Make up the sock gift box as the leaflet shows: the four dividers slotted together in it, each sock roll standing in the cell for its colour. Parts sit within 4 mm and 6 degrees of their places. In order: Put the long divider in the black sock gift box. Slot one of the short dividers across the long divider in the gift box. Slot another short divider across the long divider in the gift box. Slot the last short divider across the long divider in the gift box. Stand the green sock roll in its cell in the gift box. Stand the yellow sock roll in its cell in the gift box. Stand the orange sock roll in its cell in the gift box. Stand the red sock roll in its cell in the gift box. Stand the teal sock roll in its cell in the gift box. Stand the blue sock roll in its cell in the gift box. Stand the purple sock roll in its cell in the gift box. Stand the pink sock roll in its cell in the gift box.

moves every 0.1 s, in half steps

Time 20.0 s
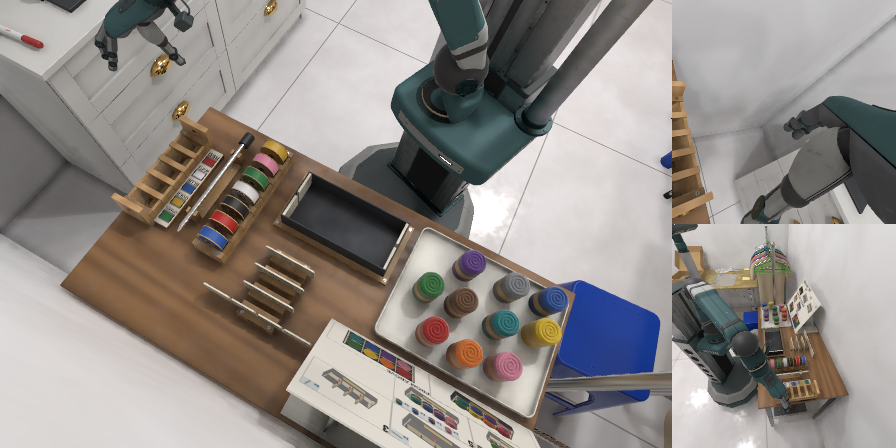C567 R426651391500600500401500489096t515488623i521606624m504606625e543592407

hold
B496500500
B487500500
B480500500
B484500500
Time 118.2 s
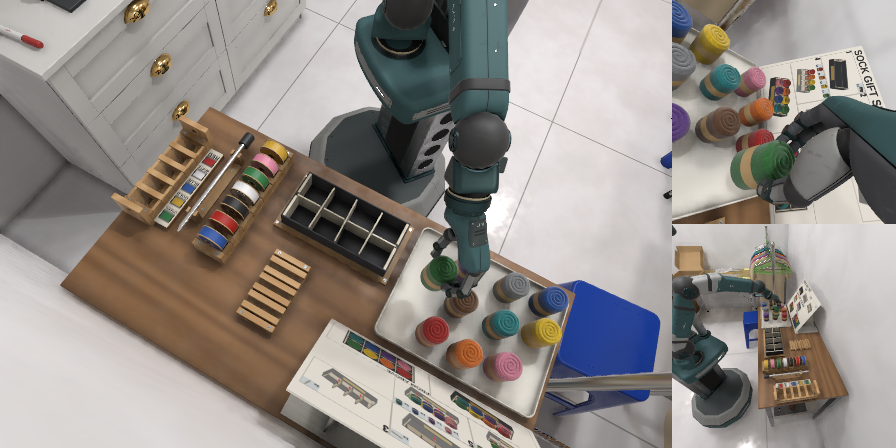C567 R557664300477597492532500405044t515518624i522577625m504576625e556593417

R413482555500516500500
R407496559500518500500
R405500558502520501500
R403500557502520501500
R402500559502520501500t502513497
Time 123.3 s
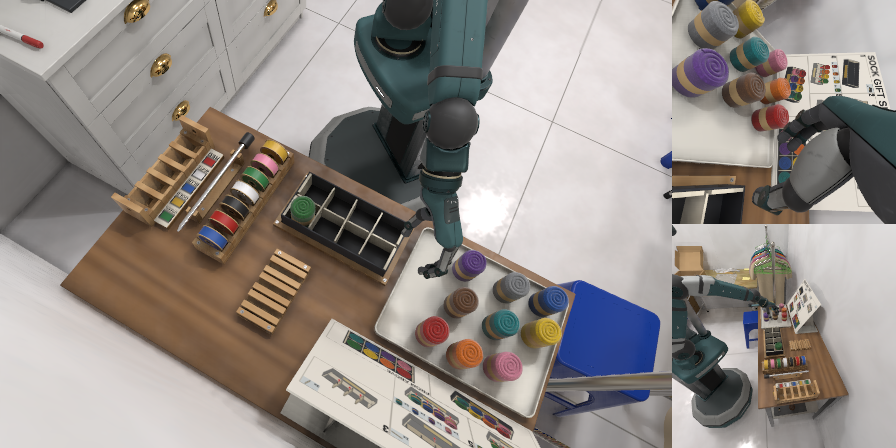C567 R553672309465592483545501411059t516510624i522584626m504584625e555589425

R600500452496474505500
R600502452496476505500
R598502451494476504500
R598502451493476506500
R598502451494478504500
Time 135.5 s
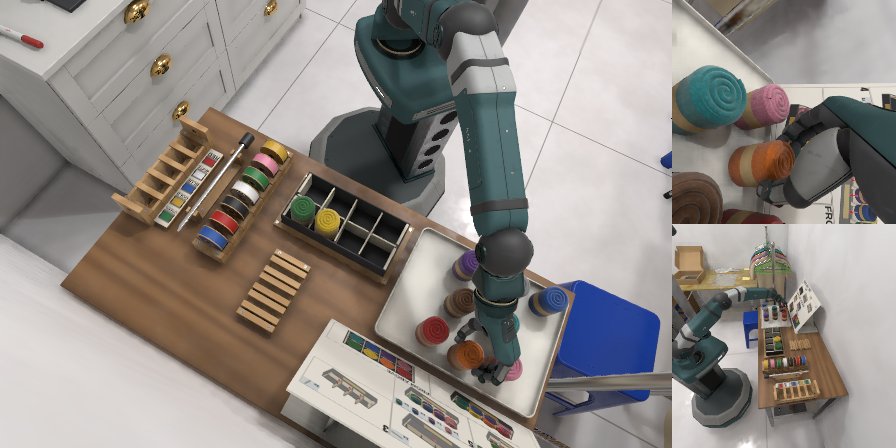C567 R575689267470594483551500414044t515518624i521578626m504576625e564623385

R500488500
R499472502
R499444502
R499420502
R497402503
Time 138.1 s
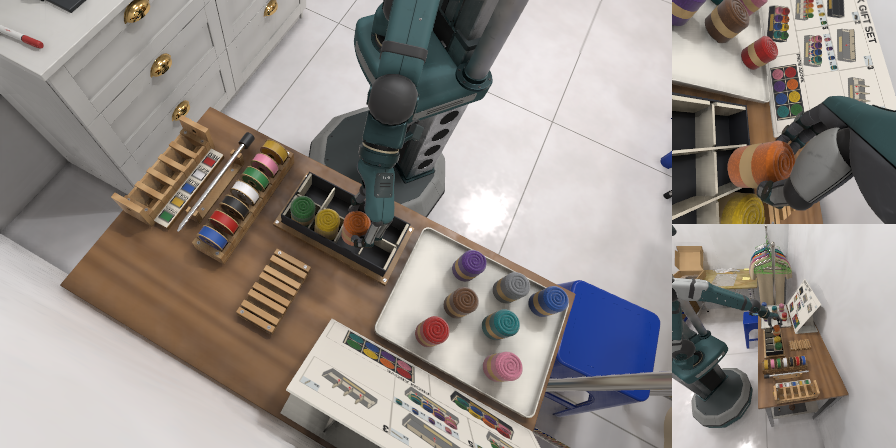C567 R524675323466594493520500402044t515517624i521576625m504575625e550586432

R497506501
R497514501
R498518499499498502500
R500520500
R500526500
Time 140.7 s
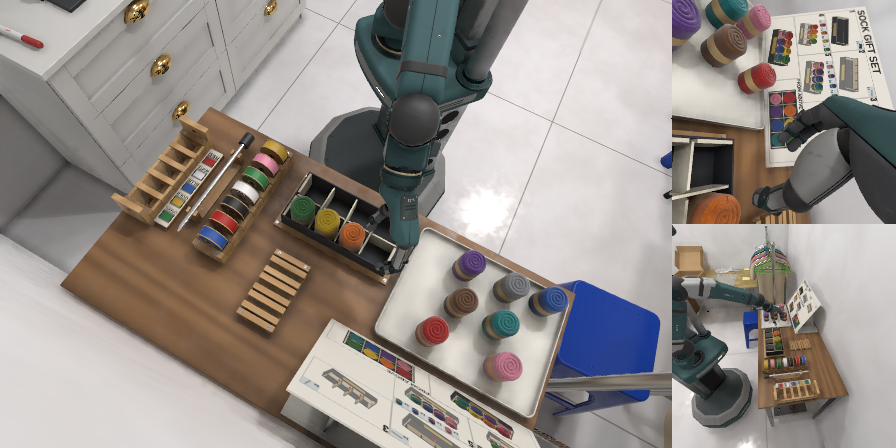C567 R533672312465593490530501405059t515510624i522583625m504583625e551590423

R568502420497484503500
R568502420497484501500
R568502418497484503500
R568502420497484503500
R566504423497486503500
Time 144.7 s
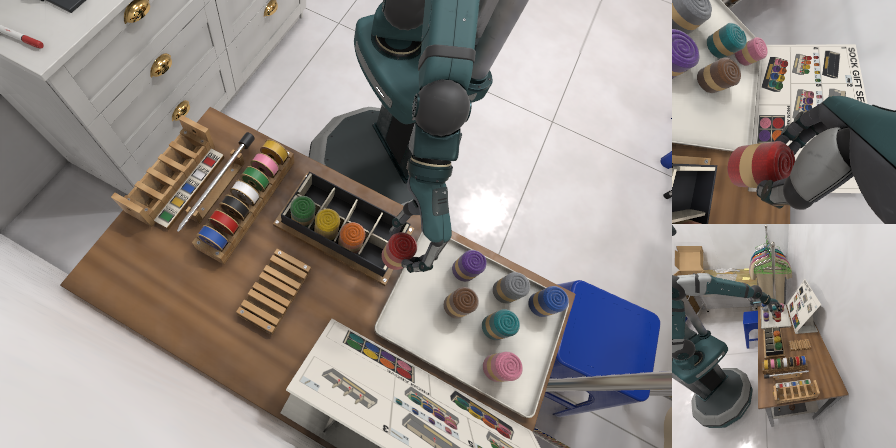C567 R541663311462591483540499408044t515518624i522576625m504576625e553588427

R462540556502508501500
R480560527502504501500
R490556509
R494536504
R497516501
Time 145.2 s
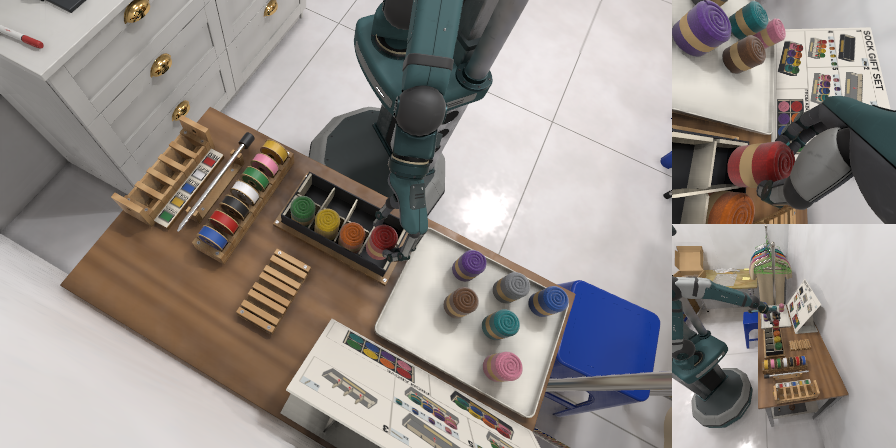C567 R537675317462591485537500407044t515518624i522576625m504576625e552587429

hold
hold
hold
R500506500501502498500
R500512500502504496500t502513498
R499516502
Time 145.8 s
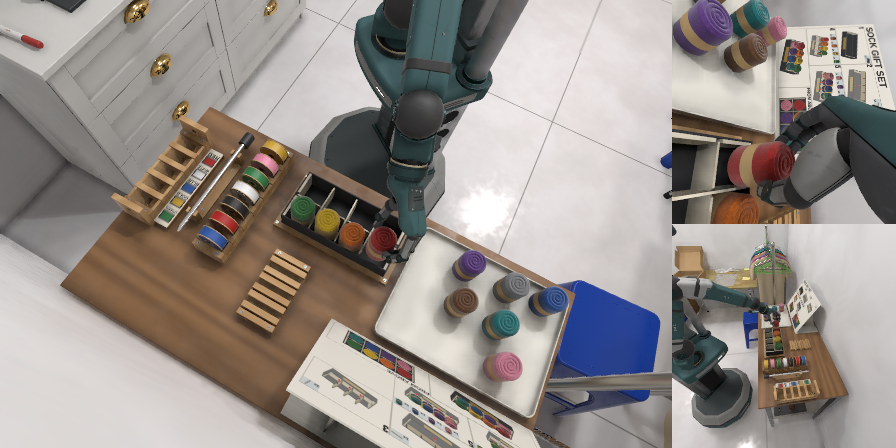C567 R537676316463592486536500407044t515518624i522576625m504576625e552588428

R499520502501502498500
R500526500
R500530500
R500536500
R500538500
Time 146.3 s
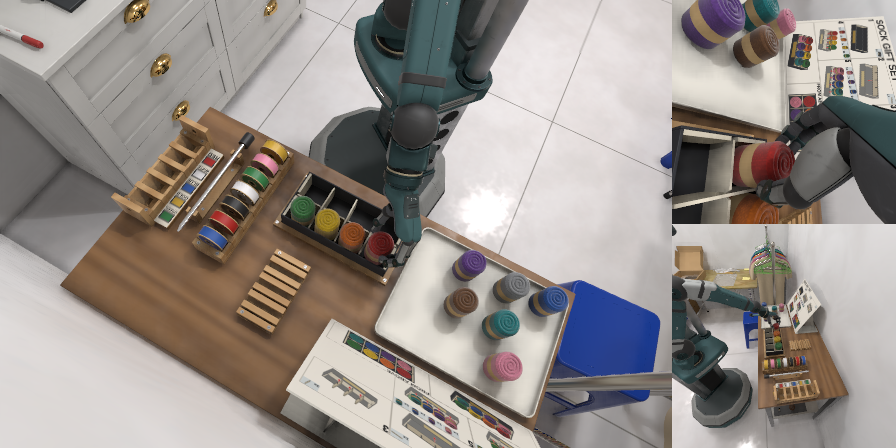C567 R537684316463592487535500406044t516518624i522576625m504576625e552589425

R500530500
R500520500t501510499i499493499m500497500
R499510502t500503500i500498500m500499500
R500506500t500499500i500501500m500501500
Rt500497500i500503500m500503500
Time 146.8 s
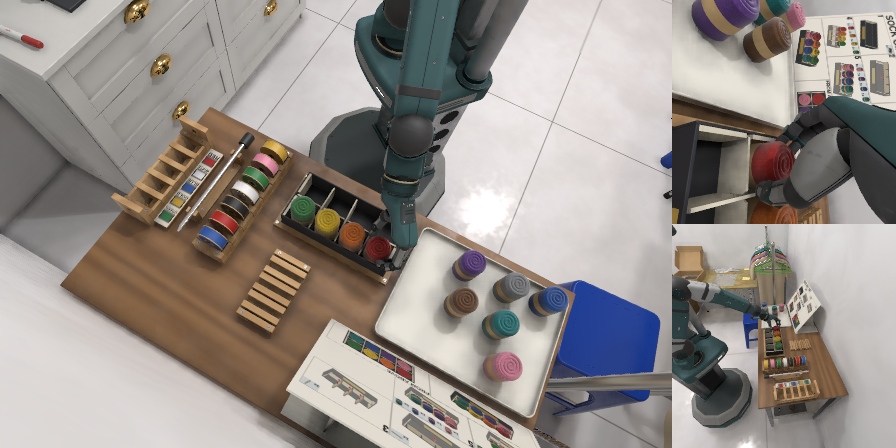C567 R536689316463592487535500406045t516517624i521577625m504576625e551590422

Rt500496500i500505500m500505500
hold
hold
R499488502
R502474501t500499500
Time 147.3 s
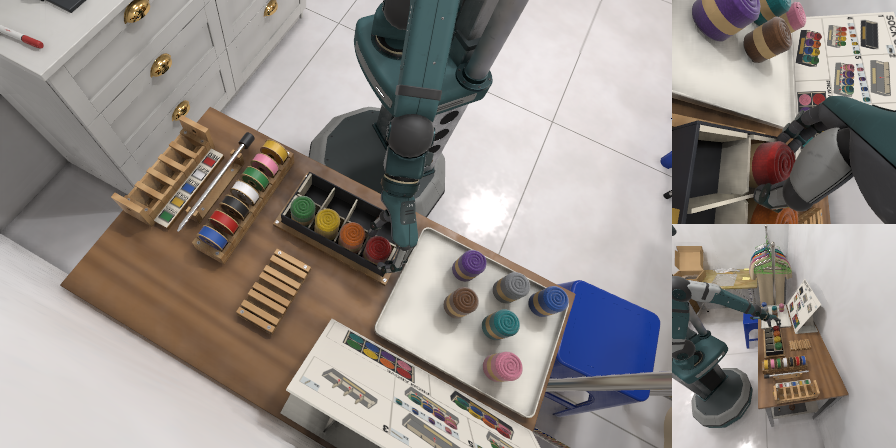C567 R536689316463592487535500406054t515513624i522581625m504581625e551590422

R502452501
R505436498499498502500t500497500i500502500m500502500
R526434485498488506500
R551446471496480509500
R569470459495474511500
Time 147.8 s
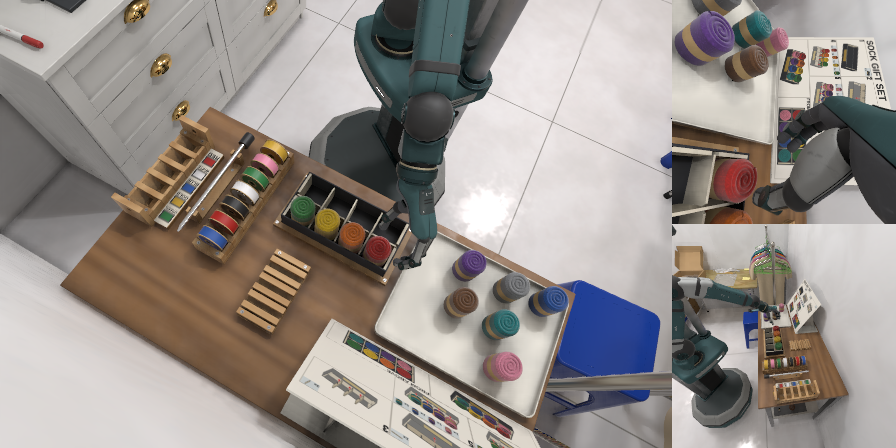C567 R540675314462591483540500408058t515510624i522583625m504583625e553588427

R579490455493470512500
R587500451492468514500
R590502450490468513500
R590504450488470513500
R592504449487472512500
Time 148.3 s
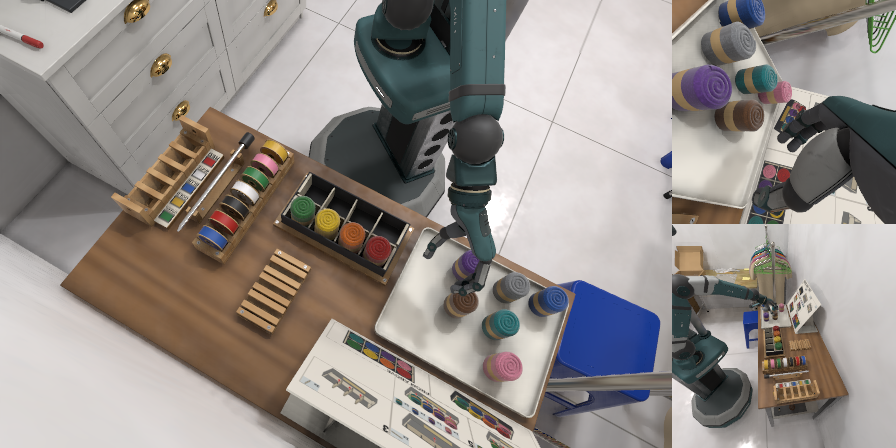C567 R562672301458584466564501423059t515510624i522583625m504583625e559592419

R592504449487472512500
R592502449487474512500
R591502451485476511500
R589506452485478509500
R572520461488482508500
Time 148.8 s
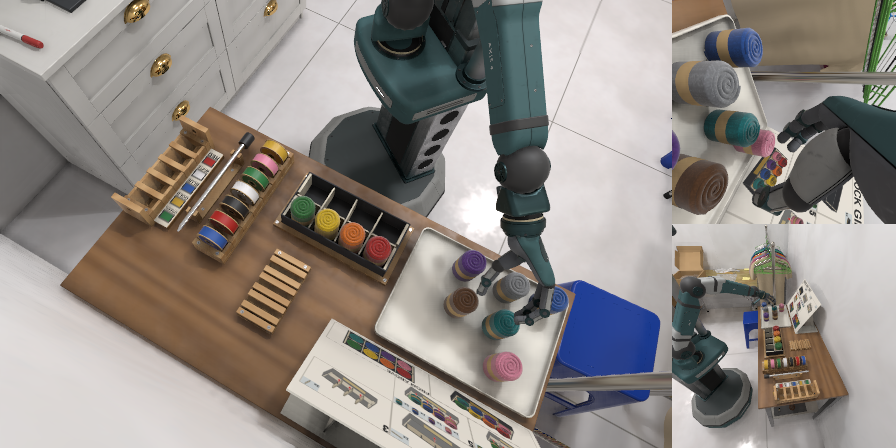C567 R588673285460573445581500442059t515510624i522583625m504583625e566599409

R553532472491488505500
R529532486495494502500
R512526498
R504514502
hold
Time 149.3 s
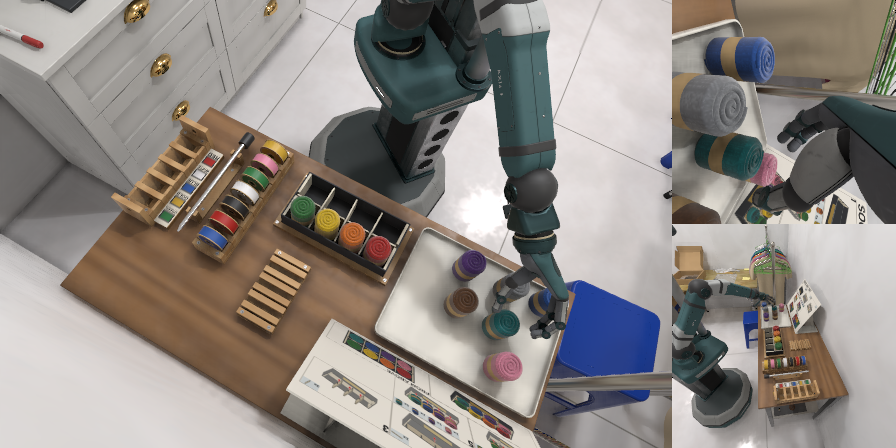C567 R595680281462570439585500447059t515510624i522583625m504583625e569603403

hold
R499500502
R499502502
R498508499
R498518499
R498530499
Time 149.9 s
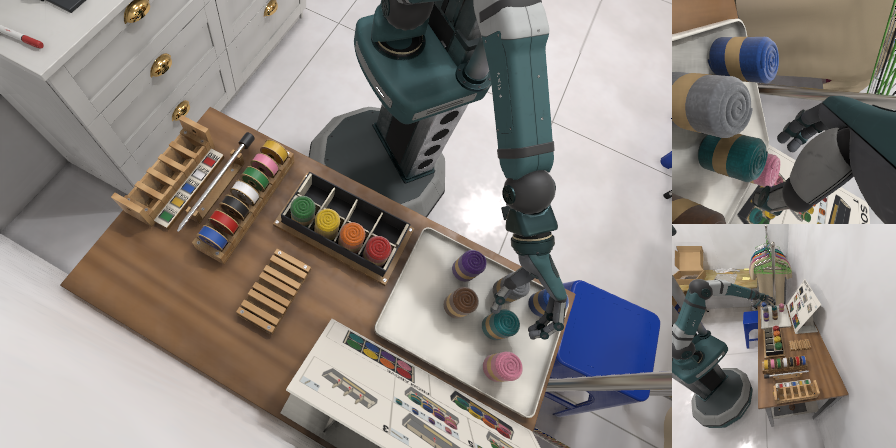C567 R595681281462570439585500447059t515510624i522583625m504583625e570604403

R500538500
R500534500
R500524500t500507500i500494500m501494500
R500512500t500513500i500488500m501488500
R500506500i500488500m500488500
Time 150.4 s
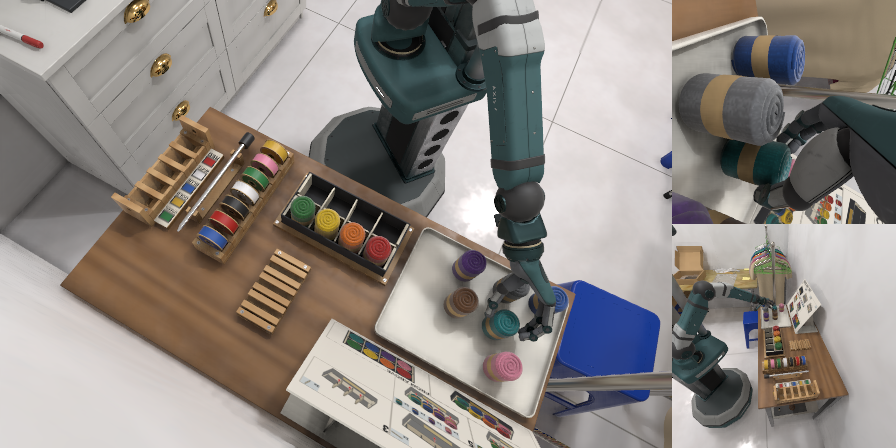C567 R595689281462570439585500447048t515515625i522578626m504578625e570606400

Rt500503500i499498500m500499500
Rt501507499i499497499m500501499
Rt501513498i499495499m500500499
Ri500493499m500498499
R500498500t501514498i500491499m500495499
R500486500i500490498m500494499
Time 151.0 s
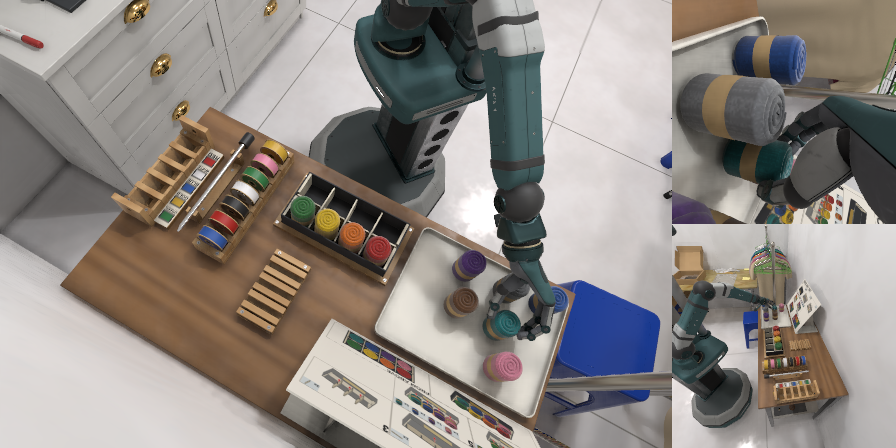C567 R595690281462570439585500447044t515518624i521577626m504577625e570606400

R500472500
R500444500
R499420502
R496402505
R487400510
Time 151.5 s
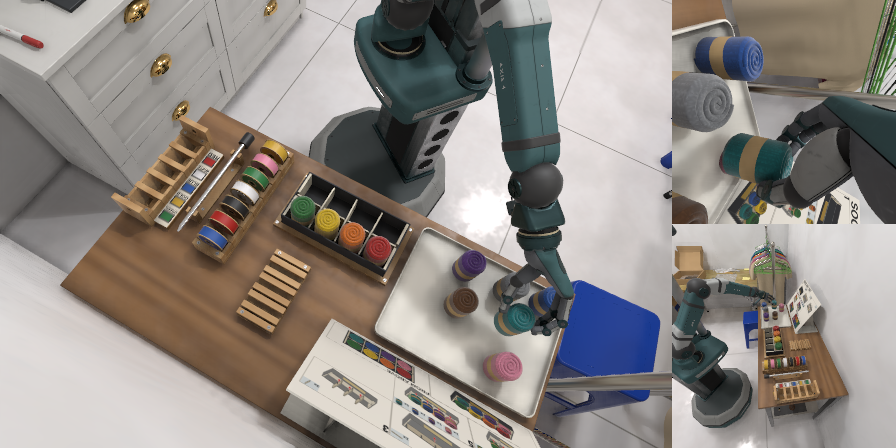C567 R595673281462570439585500447044t515517625i521576625m504576625e569601406

R461426532500506500500
R432462554500510500500
R415486565498512499500
R412496568500512500500
R409500569502514501500
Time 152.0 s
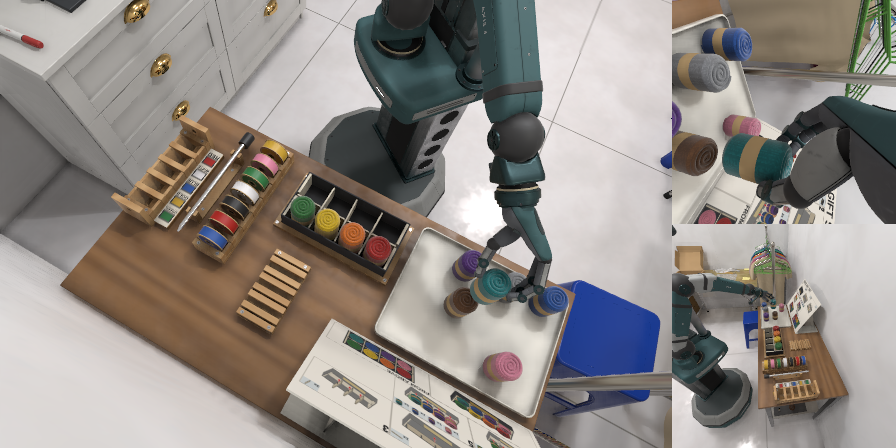C567 R578662295457569442580500440044t515517625i521576625m504576625e562591421

R408502570502514501500
R409502569500516500500
R407502568500516500500
R407502568502518501500
R407502570502518501500
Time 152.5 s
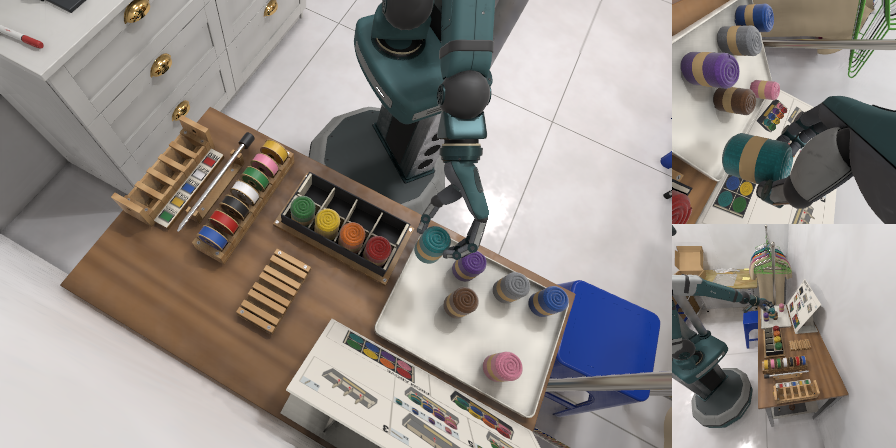C567 R554663313449569449571499430044t515517625i521576625m504576625e556585438

R407500570502520501500
R407500570500520500500
R405500569500522500500
R405502569502522501500
R405502569502524501500
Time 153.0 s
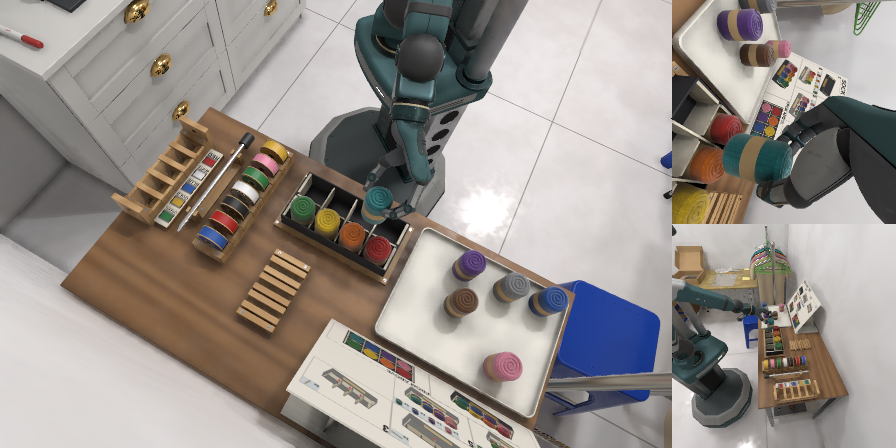C567 R531663332441569459557499418044t515517625i521576625m504576625e555582453

R405502569502524501500
R407504570502526501500
R410510567500524500500
R433536548500518500500
R459562526502510501500
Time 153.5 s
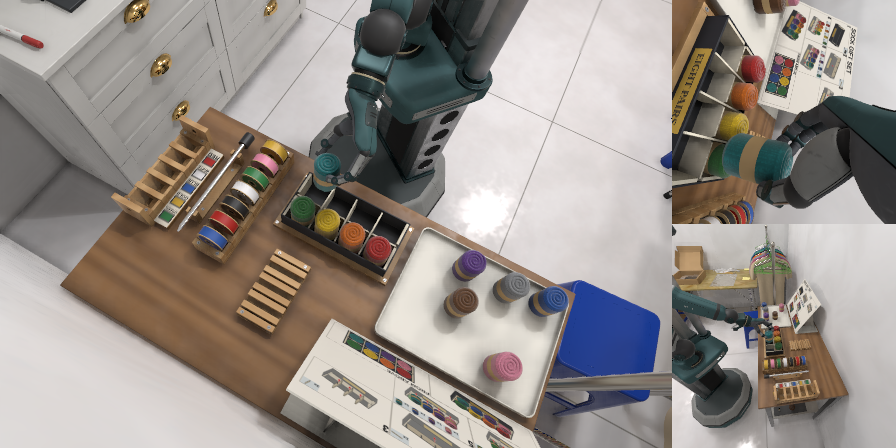C567 R509666349434570472539499408044t515517625i521576625m504576625e557582460

R478560511
R491538505499502502500
R497518503
hold
hold
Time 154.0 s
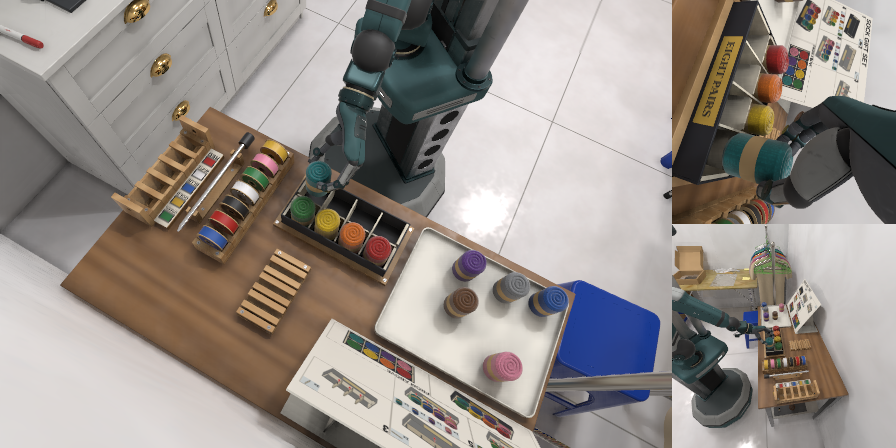C567 R507676350433569473537500407044t515517625i521576625m504576625e554582454

hold
R499508502502500501500
R499518502
R499524502
R499528502
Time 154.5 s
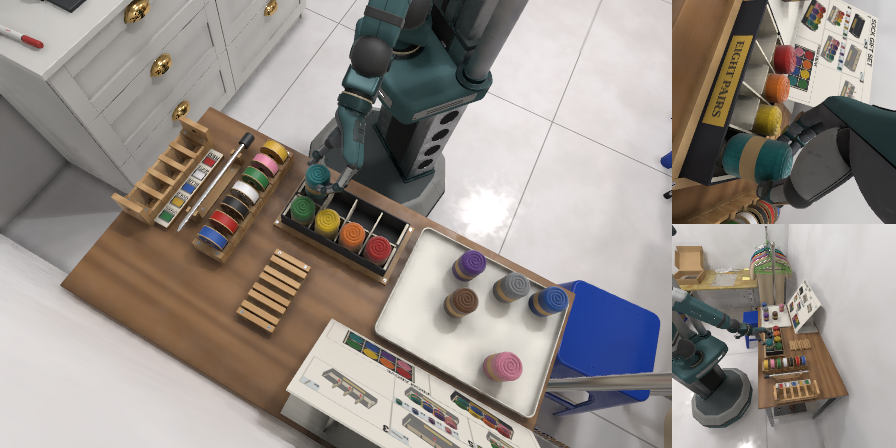C567 R506680350433569473537500407044t515517625i521576625m504576625e554583452

R500538500
R500544500
R500540500
R500528500t501511498i500493499m500497499
R500516500t500504500i500498500m500499500
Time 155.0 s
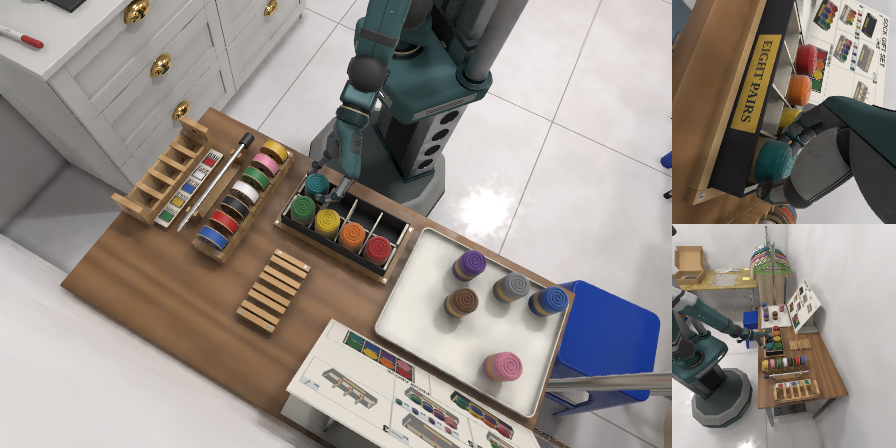C567 R506689350433569474537501407044t515517624i521576625m504576625e550584444

Rt500499500i500501500m500501500
R502502501t500497500i500503500m500503500
Rt500495500i500505500m500505500
R500500500
Ri500502500
R500498500
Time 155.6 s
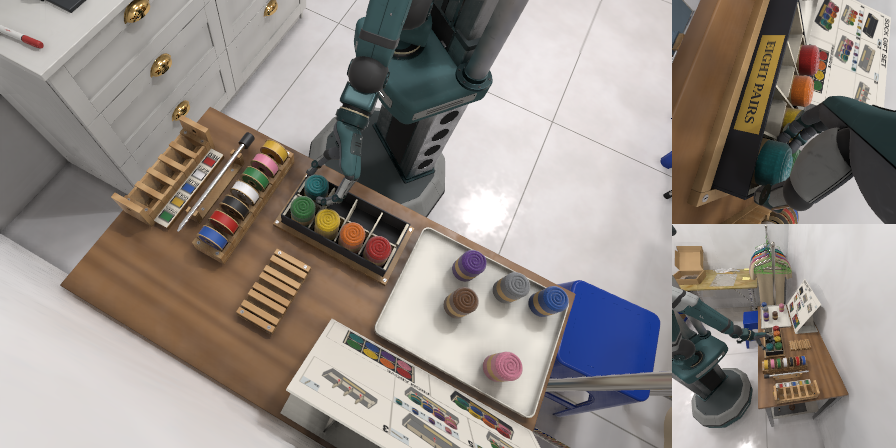C567 R506690350433569474537501407055t515512625i521582625m504581625e550584443

R500486500
R500470500m500501500
R503446499
R510428496500498500500t500498500i500502500m500503500
R540434482501490498500
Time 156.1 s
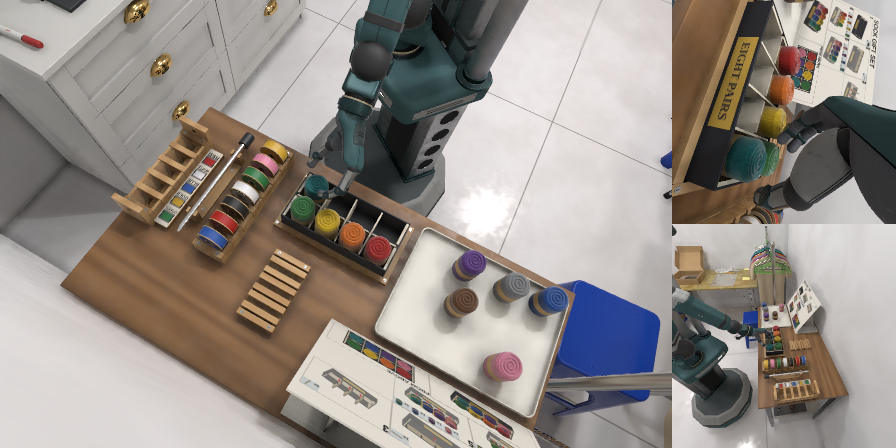C567 R507679350433569473538500407056t515511625i521582625m504582625e554583452

R570452466502482496500
R588474454502478496500
R597492449502476496500
R601500449502476496500
R606502448502476496500
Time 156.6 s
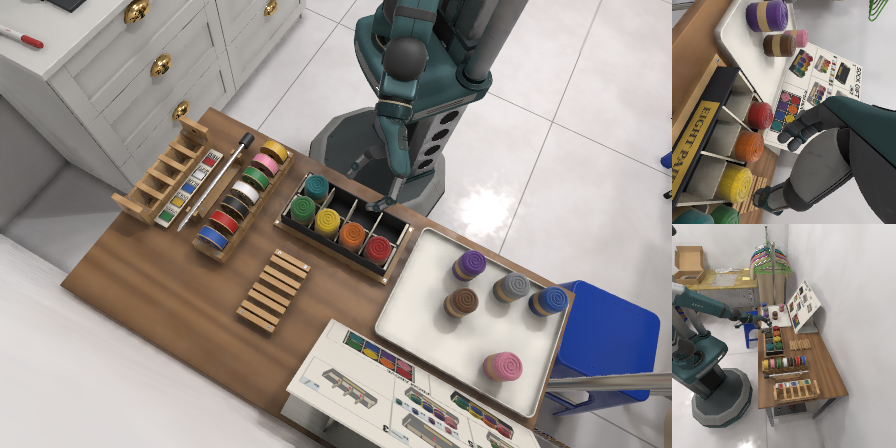C567 R530672338441571462555501416059t515510625i521583625m504584625e555582453

R606502448502476496500
R606502448502478496500
R608502447502478496500
R608502447502480496500
R608502447502480496500
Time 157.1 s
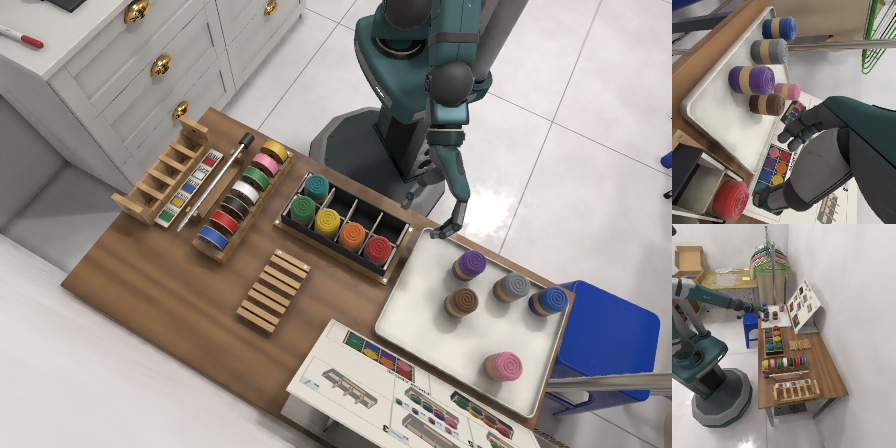C567 R554672326450573453569501428059t515510625i521583625m504584625e556584442

R607502449502480496500
R607502451502482496500
R607502449502484496500
R607502449502484496500
R607502449503484497500
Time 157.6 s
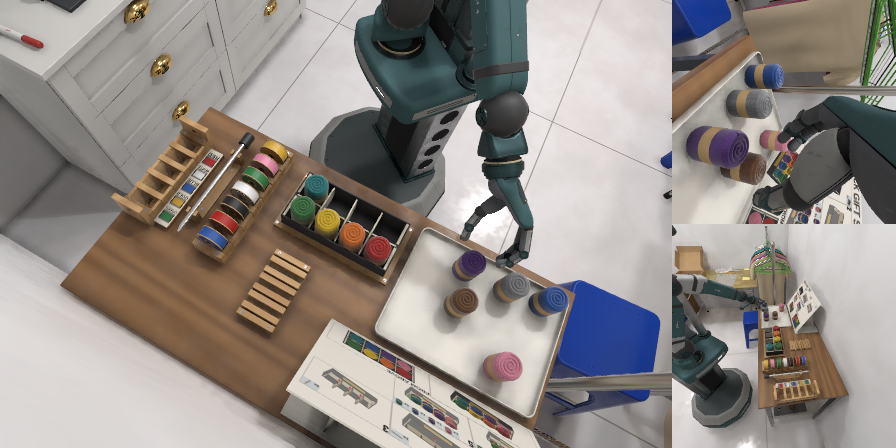C567 R584672310461576448581501441059t515510625i521583625m504584625e562588428

R607502449503486497500
R607502449502486496500
R605502450502488496500
R602504451502488496500
R589518457501490498500
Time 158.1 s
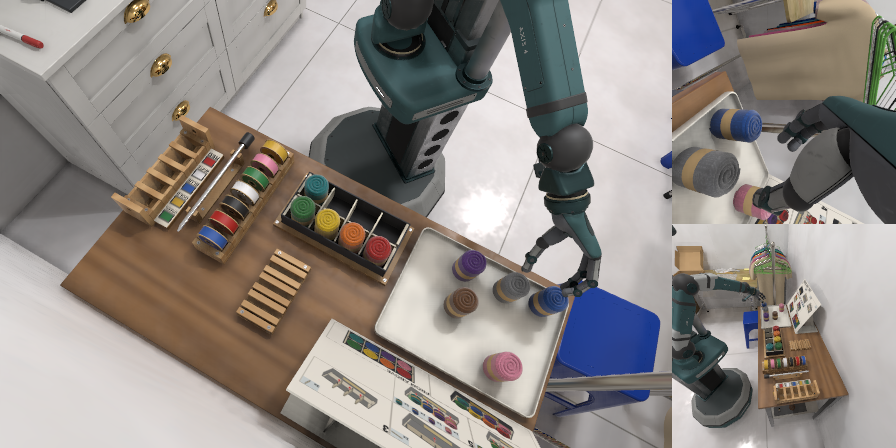C567 R609672298468578447586501449059t515510625i521583625m504584625e572596414

R572530467501492498500
R542534483
R515530495
R504518502
R504508502
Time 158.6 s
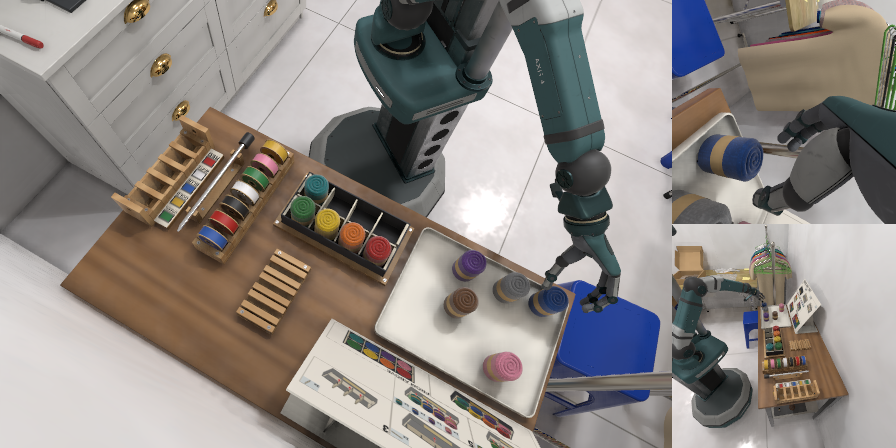C567 R621680292471579446588500453059t515510625i521583625m504584625e577602407

hold
hold
R500508500
R500520500
R500532500
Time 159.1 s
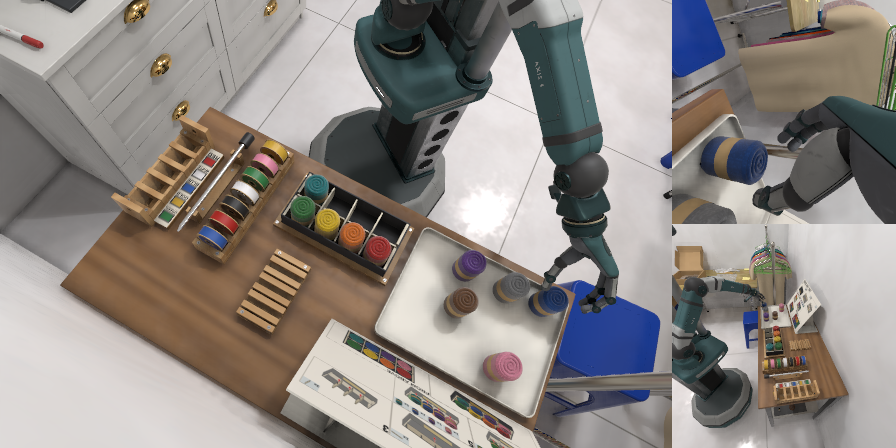C567 R621682292471579446589500454059t515510625i521583625m504584625e578603406

R500536500
R499532502
R499522502t500505500i500494500m500494500
R499512502t500511500i500488500m500488500
R500506500t500512500i500488500m500488500
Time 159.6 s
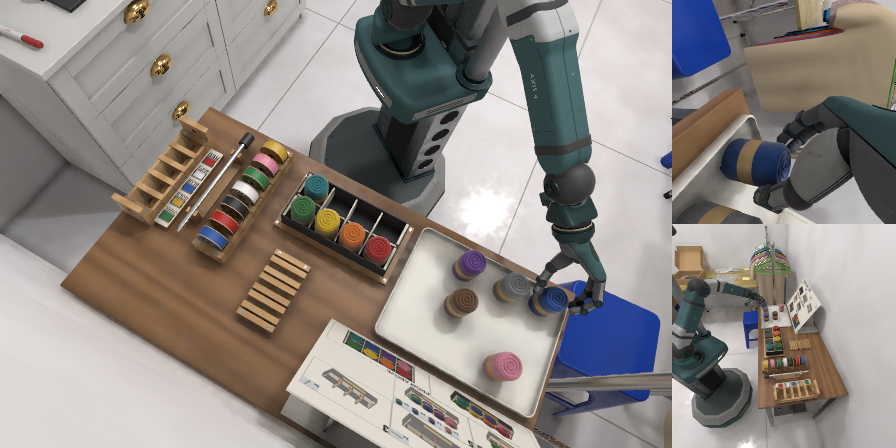C567 R621689292471579446589500454050t515514625i521578625m504579625e578605404

Rt500510500i500495500m500495500
Rt501501499i500499500m500501500
Rt501507498i499496499m500499499
Rt502511498i499492499m501497499
R500498500t501514498i499491498m501496499
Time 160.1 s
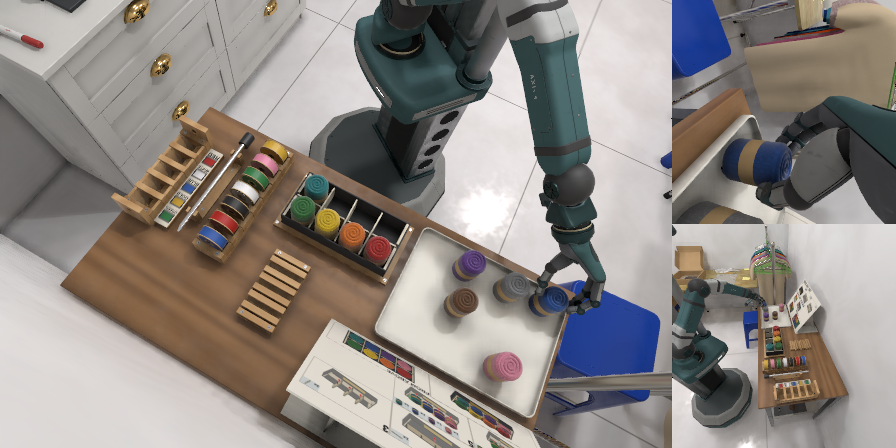C567 R621689292471579446589500454045t515516624i521576625m504575625e578605404

R500490500t501514498i500490498m500495499
R500476500m500495499
R500450500
R499426502
R499408502
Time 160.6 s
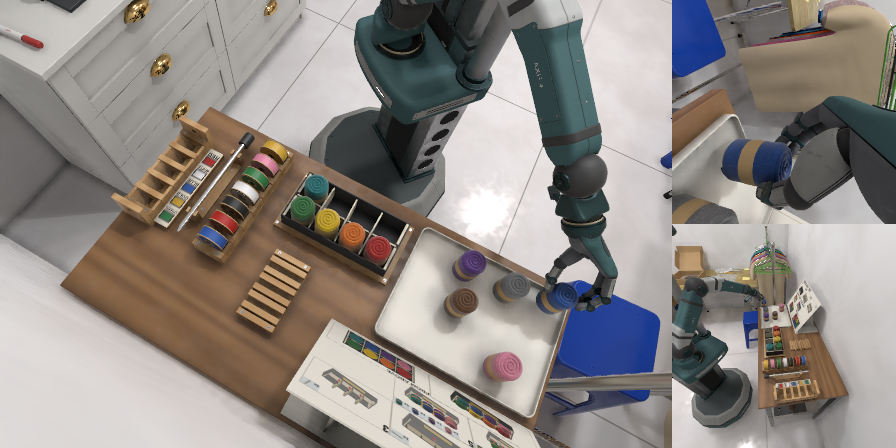C567 R621679292471579446589500454044t515516624i521575625m504574625e577602407

R492404503
R465422516500504500500
R434450534500508500500
R415476543500512500500
R408492544500512500500
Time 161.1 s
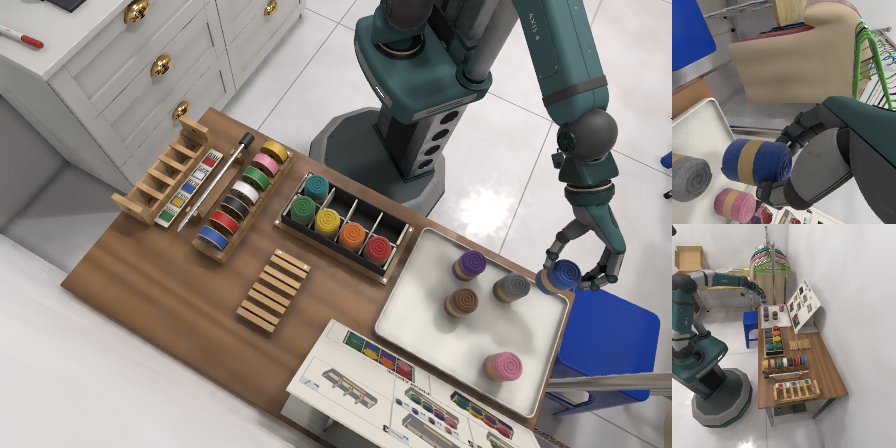C567 R609662299469579447586500449044t515516624i521575625m504574625e570593418

R404500545500514500500
R403500547500514500500
R402500549502516501500
R401502546502516501500
R402502544502516501500
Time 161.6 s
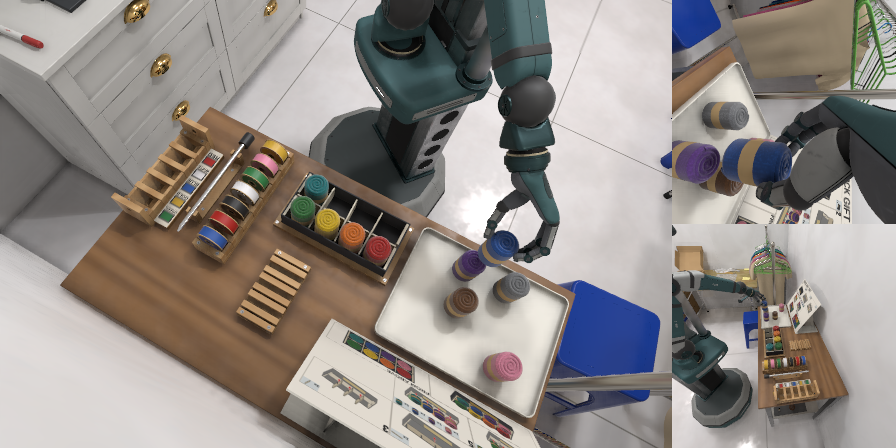C567 R587662310463579451579499439044t515516624i521575625m504574625e561586432

R401500546502518501500
R400500548502518501500
R399500545500520500500
R399500545500520500500
R399500545502520501500
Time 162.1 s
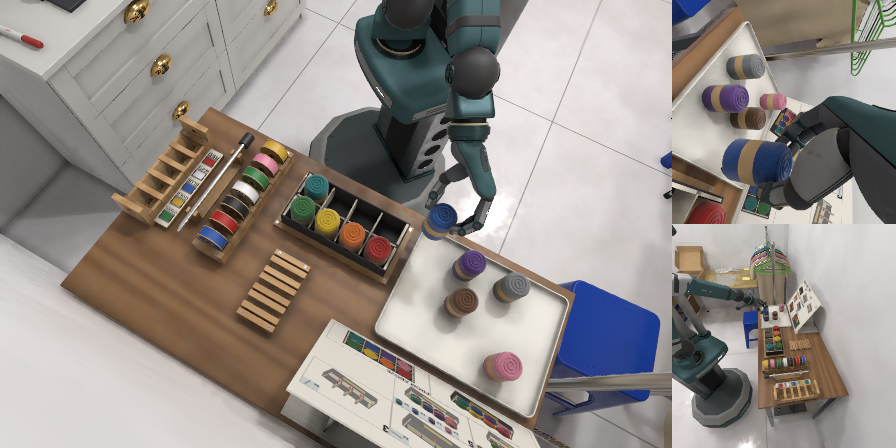C567 R559662324455579458567499426044t515516624i521575625m504574625e556583446

R399500547502522501500
R399502545502522501500
R399502547501522503500
R399502547499524502500
R401504546500524500500
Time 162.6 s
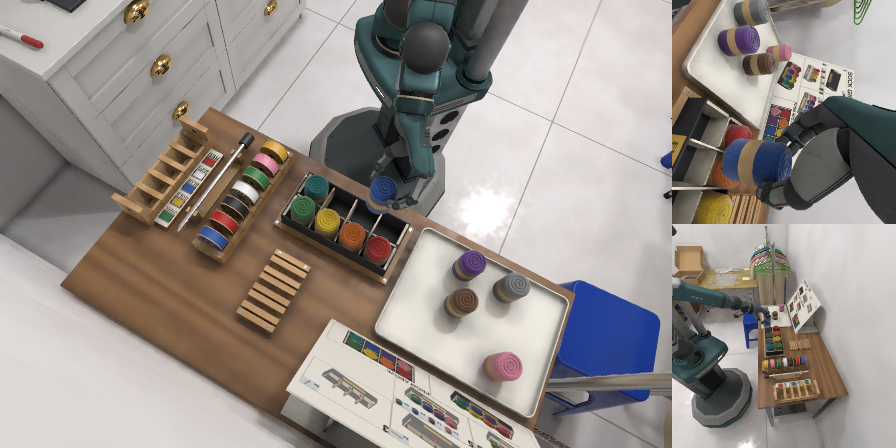C567 R533663336447579468551499414044t515516624i521575625m504574625e555582455

R406514544502522501500
R434540529502516501500
R463560515
R482554506499504502500
R492534503
